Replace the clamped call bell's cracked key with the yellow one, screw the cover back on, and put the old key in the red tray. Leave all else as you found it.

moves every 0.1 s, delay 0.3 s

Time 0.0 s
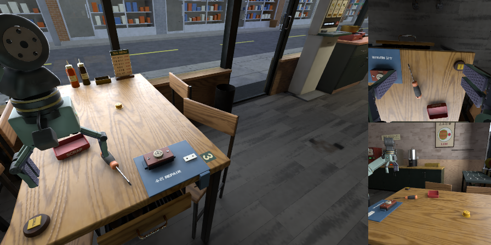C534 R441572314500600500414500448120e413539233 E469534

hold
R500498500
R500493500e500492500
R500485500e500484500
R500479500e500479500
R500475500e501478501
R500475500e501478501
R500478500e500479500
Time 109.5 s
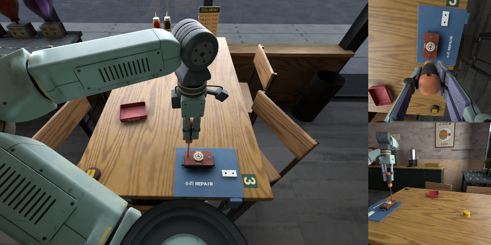C550 R505599327500600500527500404031e425544285 E500550

R498501501500445500500e500498498
R498501501500446500500e499501499
R498501500500444500500e499499497
R498501500500444500500e498500497
R498501499500444500500e498505500
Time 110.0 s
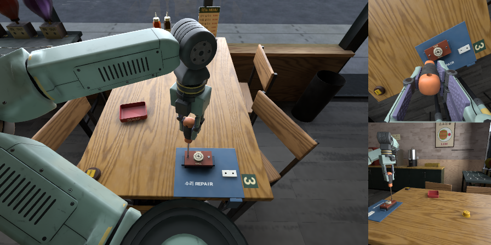C550 R504599328500600500593500463031e425544285 E500550

R499501499500444500500e499502499
R499501499500444500500e500499498
R499501499500445500500e499500499
R499501499500448500500e500498498
R500501499500469500500
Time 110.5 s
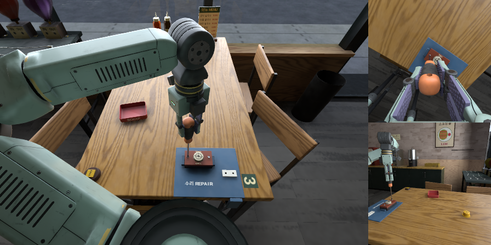C550 R503598328500600500579500562031e424544284 E500550

R500501500500488500500
hold
hold
R500498500
R500494500
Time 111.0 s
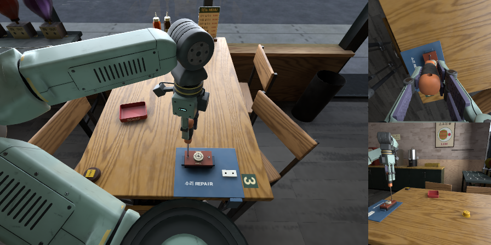C550 R503598327500600500530500595031e424543283 E500550

R500486500
R498482500500502500500
R491482498498507500500
R484486496495513498500
R478495497493521497500e488526498
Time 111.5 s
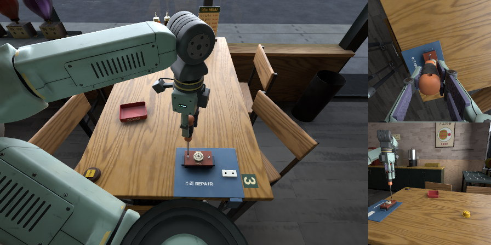C550 R503594327500600500530500595031e425541282 E500550

R475504498491527496500e489524497
R475510500490530495500e492514494
R476512501491530493500e495506492
R478515502492530492500e495505492
R478518502492529491500e497500492
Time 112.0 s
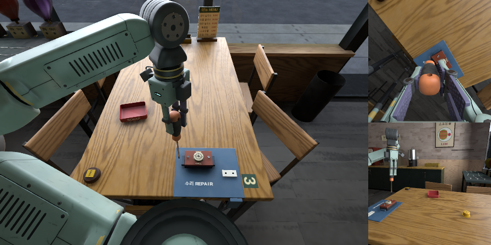C550 R492591326504599488562507578031e421549279 E500550

R480522501494526491500e498502494
R483525500495522492500e497505496
R488525499497514495500e498502496
R495521500499506498500e499501498
R499515500
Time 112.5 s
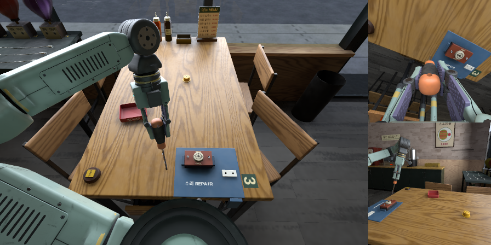C550 R481601326509595470594502535031e418551276 E500550

R500510500500501500507
R500506500
R500502501
R499503506501499500500
R497506513
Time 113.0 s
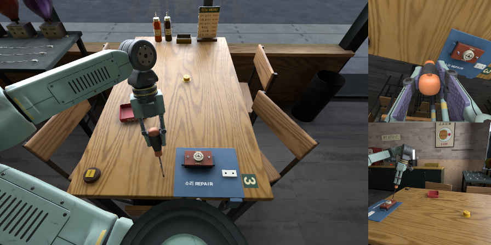C550 R478611326509594467597500526031e417553275 E500550

R495511521504500501500
R494515524507500502500
R494518525509500502500
R494520524510500502500
R494522522510500503500
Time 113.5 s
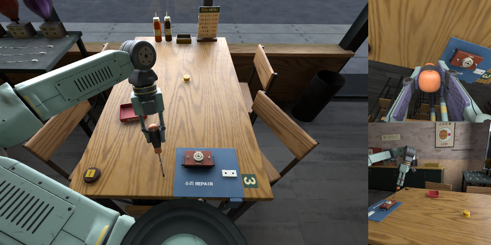C550 R477614333508595469596500526031e418555278 E500550

R495524519510500503500
R495526517511500503500
R496527515511500502500
R497528512509500502500
R498529509508500502500
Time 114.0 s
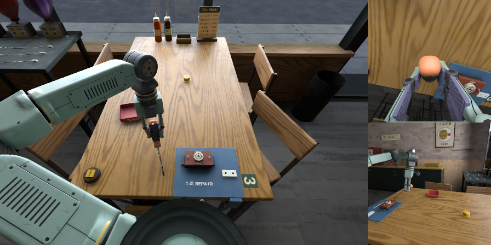C550 R473627345503599487596500526031e418561281 E500550

R498525507506500502500
R498521504504500501500
R499516502
R500512501
R500507501
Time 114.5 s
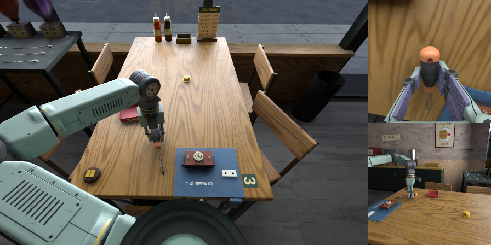C550 R472640350501600498596500526031e417566281 E500550

hold
hold
R500501500501500500517
hold
hold
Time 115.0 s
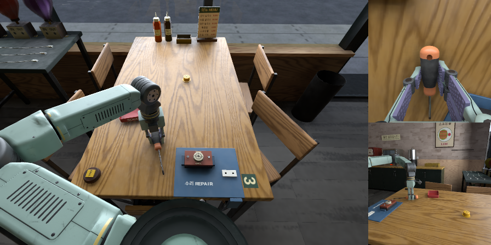C550 R472644351500600499597500526031e417568281 E500550

hold
hold
hold
R500498500
R500490500
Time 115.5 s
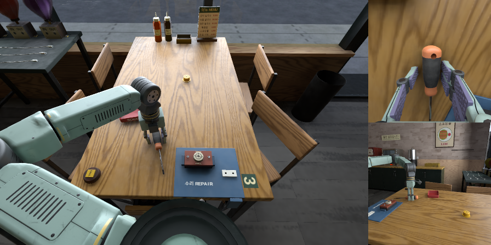C550 R472645350500600500597500526048e416568281 E500550

R501480500500500500528
R505472497500503500500
R510469494500507500500e501487498
R518474490500517500500e503491503
R526483485500527500500e503495505
R527491485500532500500e503499507
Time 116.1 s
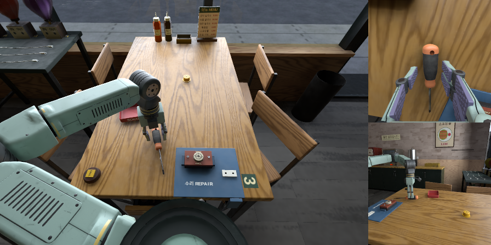C550 R474635350500600500597500523057e417563280 E500550

R526494486500535500500
R523496487500536500500
R522497487500536500500
R522498487499537500500
R522499488499537500500
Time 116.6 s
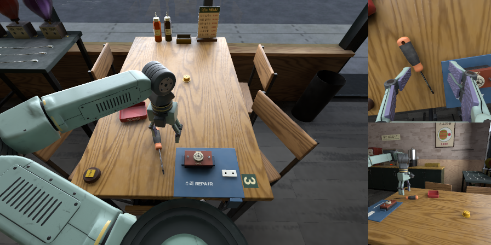C550 R485628343500600500597500475076e418562282 E500550

R522499488500537500500
R523499487500537500500
R524501486500536500500
R525503485500533500500
R528508484499530500500e511510522
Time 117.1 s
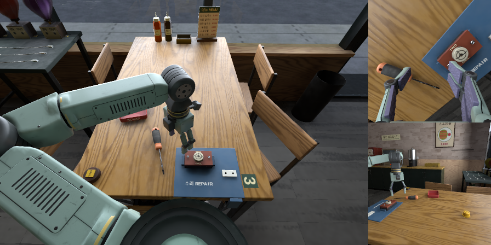C550 R497627336500600500559500419076e421563288 E500550

R527514484499524500500
R518520489500515499500
R507522496500505499500
R502518499
R501513500500500500476
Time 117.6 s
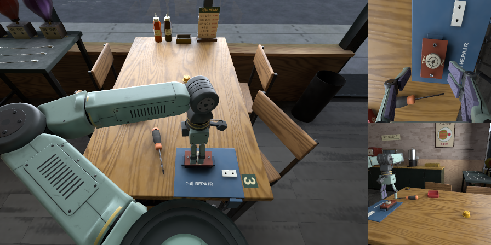C550 R511631328499600500503500400076e426567299 E500550

R500506500
hold
hold
hold
hold
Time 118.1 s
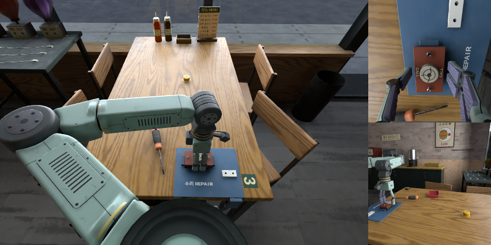C550 R513639327500600500498500400069e427571301 E500550

hold
hold
hold
hold
hold
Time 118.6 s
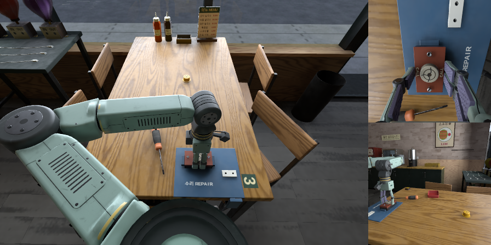C550 R513639327500600500498500400057e427571301 E500550

R500498500
R500497500
R500497500
R500496500
R500496500
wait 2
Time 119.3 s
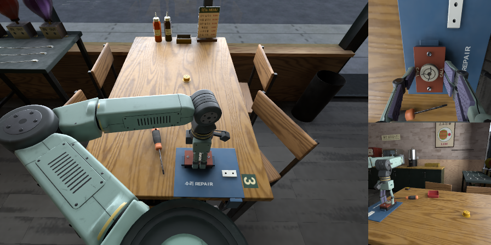C550 R513638327500600500498500400057e427571301 E500550

hold
R500496500
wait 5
R500498500
R500500500
R500502500
R500503500
hold
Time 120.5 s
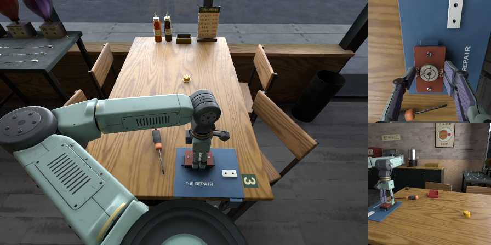C550 R513638327500600500499500400057e427571301 E500550

R500501500
hold
hold
R500500500500500500517
hold
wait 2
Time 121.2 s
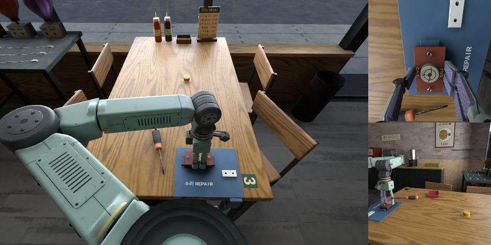C550 R513639327500600500498500400057e427571301 E500550

hold
hold
R500495499500500500479
R500486499
R495478503500496500500
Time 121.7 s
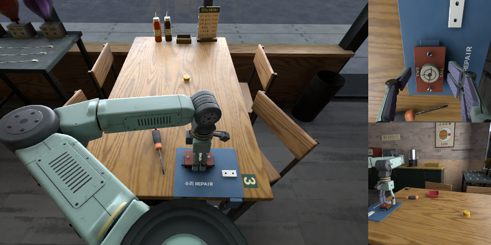C550 R513639327500600500498500400074e427571301 E500550

R486474508500490500500
R479476512500481500500
R476483514500473500500
R475489515499468500500
R476493514500465500500
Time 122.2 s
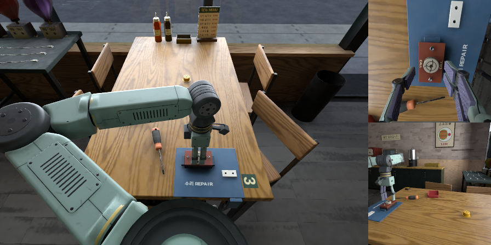C550 R511630328500600500505500400055e425566298 E500550

R477495513500465500500
R478496512500465500500
R479496512500464500500e496494488
R478496512500463500500e496495488
R478497513500464500500e497495490
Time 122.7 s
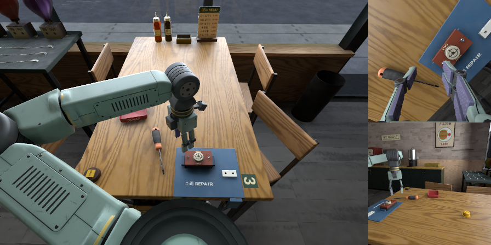C550 R498624336500600500561500421053e421561288 E500550

R477498513500464501500e498492491
R476499514500465501500e498494492
R474500515500466500500
R473505516501470500500
R475513515501477501500
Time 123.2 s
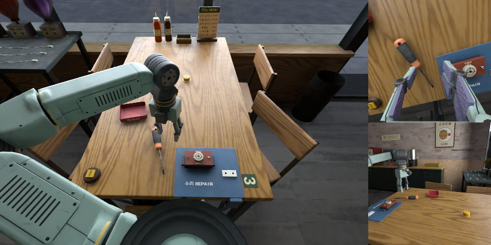C550 R484622343500600500599500483053e418557281 E500550

R481518511500486501500
R491520505
R498515501500499500500
R501507499
hold
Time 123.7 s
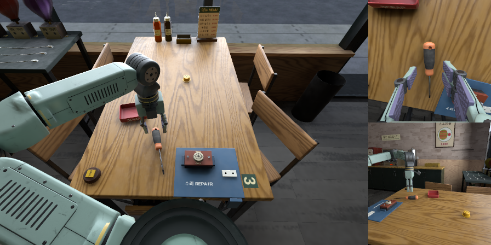C550 R472627350500600500597500526053e417559279 E500550

hold
R500500500
R500504501
R501510503500501500500
R501516504
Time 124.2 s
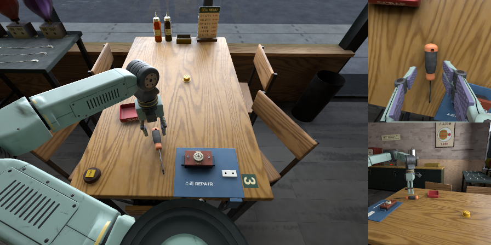C550 R472631350500600500596500527053e417560279 E500550

R501521503500501500500
R500521502
R500518501
R500514501
R500510500
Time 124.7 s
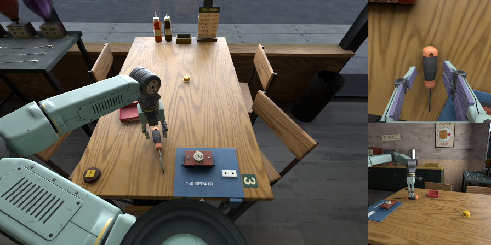C550 R472639352500600499597500525053e417564281 E500550

R500506500
hold
hold
R500500500500500500460
R500500500500500500460
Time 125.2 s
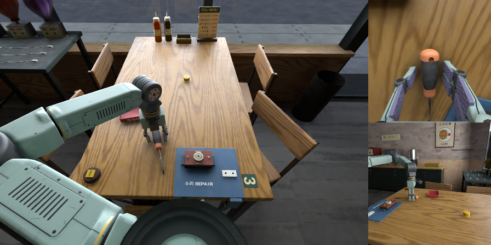C550 R472644352500600500597500525053e417567282 E500550

R500500500500500500460
hold
hold
R500500500500500500460
R500500500500500500460
R500500500500500500462
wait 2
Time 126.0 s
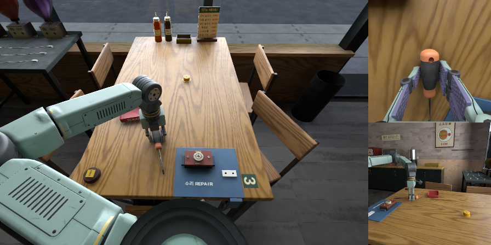C550 R472644352500600500597500525034e417567282 E500550

hold
hold
hold
hold
R500490500
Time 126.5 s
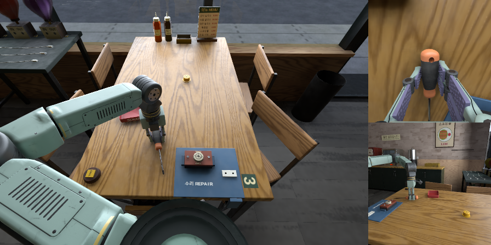C550 R472644352500600500597500525032e417567282 E500550

R500480500500502500500
R498470500500509500500
R497465500500517500500
R496469501500526500500
R496478501499532499500
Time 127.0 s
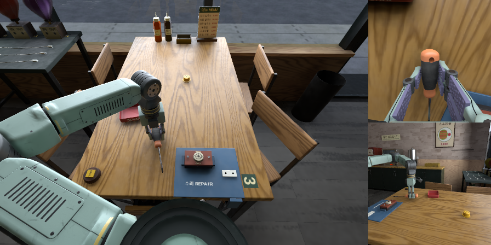C550 R472639352500600500597500522032e417565282 E500550

R498484498498535497500
R501487494497535496500e498507498
R502487491497535495500
R504486489496535493500
R505485487495534492500
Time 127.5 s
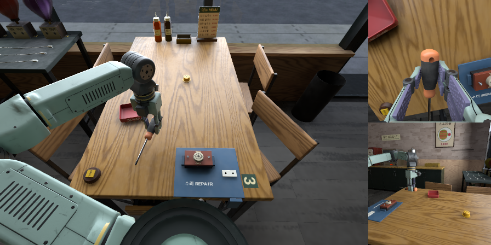C550 R471625351503600497593496463032e417561279 E500550

R505485485494533492500
R505484482494533490500
R505484481494530489500e500501500
R504483479493530488500e501484496
R504483478493529487500e503478497
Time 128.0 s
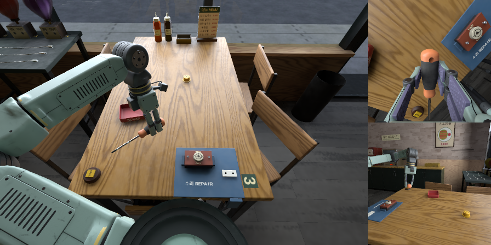C550 R473616343513598484551480416032e416565278 E500550

R504483477493528485500e502481495
R505483476492527484500e502484496
R506483476492525482500e502489498
R507483477492523480500e501493498
R509483476492521477500e499501498
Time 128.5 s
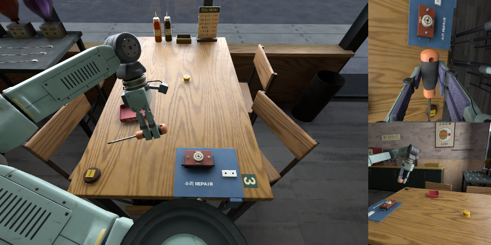C550 R476608333522591465499464407032e417558276 E500550

R511483477493518475500e499504499
R515484480493515473500e497515501
R518486485493511471500e495529503
R522489491494506469500e494539502
R525491497495501469500e495545501
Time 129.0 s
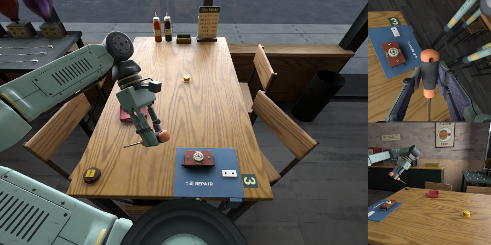C550 R481599320539572442449464422032e417556275 E500550

R527494505495495469500e497548499
R527497513495490472500e499547497
R524500520493486476500e501543496
R520501523492484480500
R513503521493487486500
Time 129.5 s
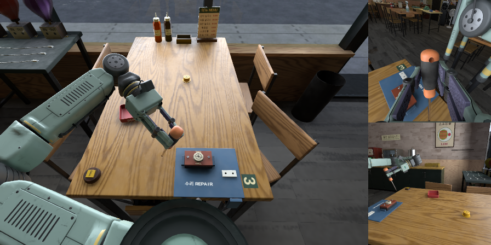C550 R494594318568535436434493426032e414577276 E500550

R508503515495491492500
R504502508497495497500
hold
R500500500500499500500
hold
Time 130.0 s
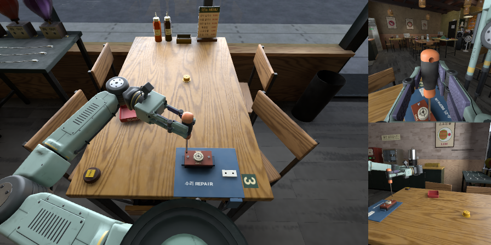C550 R502594328587506451451500413032e416595274 E500550

hold
R501505498
R503509497
R502509498
R501507500
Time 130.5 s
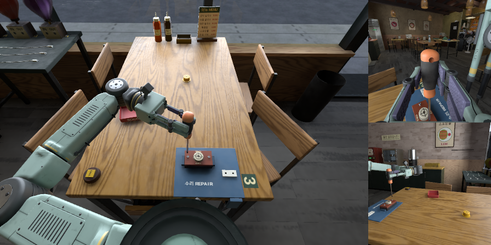C550 R502595328587506451451500413032e416595274 E500550

R500507500
R500506500
R500503500
hold
hold
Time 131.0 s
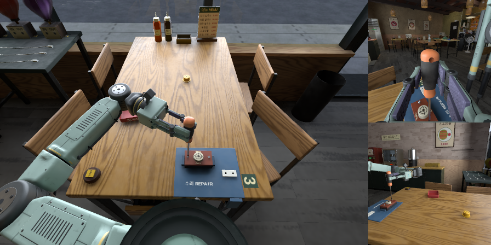C550 R503599327587506451451500413032e416598273 E500550

R500500500500500500508
hold
R500500500501500501500e499493501
R500500500502500504500e498488502
R500499500504500509500
R499500500507500513500
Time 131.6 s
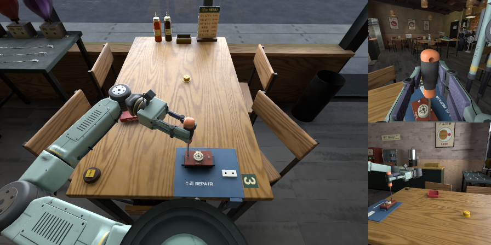C550 R503600327587506451451500413032e416598273 E500550

R499500500509500516500
R499500500509500517500
R499500500509500518500
R499501500509500518500
R499501500508500518500e500464501
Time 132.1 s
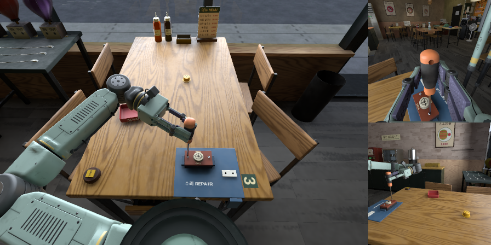C550 R503599327585525453451501413033e414589274 E500550

R499501500508500518500
R499500499509500518500
R499500499509500519500
R500500499508500518500e506461499
R500500500508500518500
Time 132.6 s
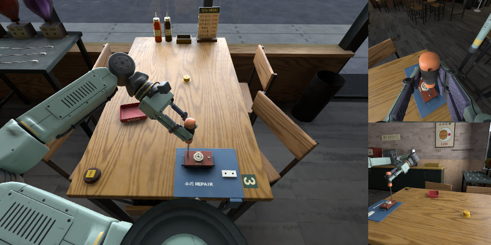C550 R503600328572556460451501413032e414572274 E500550

R499500499509499518500
R500500499509499518500
R500501499508500518500e510472503
R500501499508501517500e507487509
R500502500508500517500e505497513
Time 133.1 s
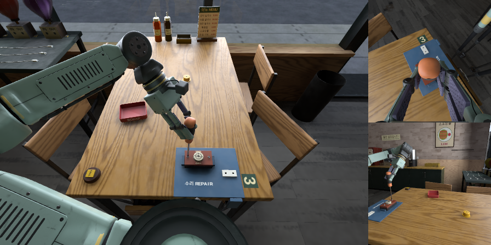C550 R503599327550582473451501413032e417553273 E500550

R500502500509500517500e505501516
R500502499509500517500e507500518
R500502499508500517500e508497518
R500502500507500514500e509494516
R500502500505500510500
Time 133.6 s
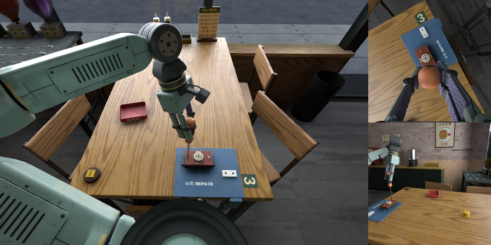C550 R504599327522597488451501413032e420546277 E500550

R500501499503500506500
hold
R499501500
hold
R500501500499500501490
